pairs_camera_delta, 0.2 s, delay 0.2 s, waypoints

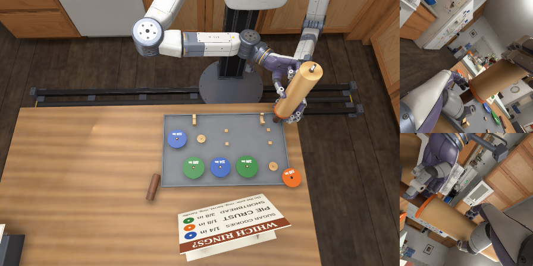R 293 -124 760, 16 92 -35, 99 -16 5, 53, tips 15 13 124, 24 81 125, 7 81 125, -10 42 56, -22 42 51. L 297 -76 891, -81 55 -20, -59 -76 29, 47, tips 15 -17 124, 24 -79 125, 7 -78 126, -10 -41 60, -22 -40 54. Base. Camera 880, 0 -35 -94

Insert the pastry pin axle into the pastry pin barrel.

R: position x=+0 y=+1 z=+1 rotation rx=+0.2 ry=-0.1 rz=-0.3 grip=-14 thumb thumb_x=+4 thumb_y=+40 thumb_z=-12 index index_x=-2 index_y=-22 index_z=-4 middle middle_x=-1 middle_y=-20 middle_z=-6 ring ring_x=+0 ring_y=+0 ring_z=+0 little little_x=+1 little_y=-1 little_z=+1 | L: position x=+19 y=-12 z=+0 rotation rx=-0.4 ry=+0.3 rz=-0.1 grip=+9 thumb thumb_x=+0 thumb_y=+8 thumb_z=+0 index index_x=+0 index_y=-6 index_z=+0 middle middle_x=-1 middle_y=-6 middle_z=+0 ring ring_x=+0 ring_y=+1 ring_z=+5 little little_x=+0 little_y=+1 little_z=+6 | base forward=+0 left=+0 turn_left=-0.1
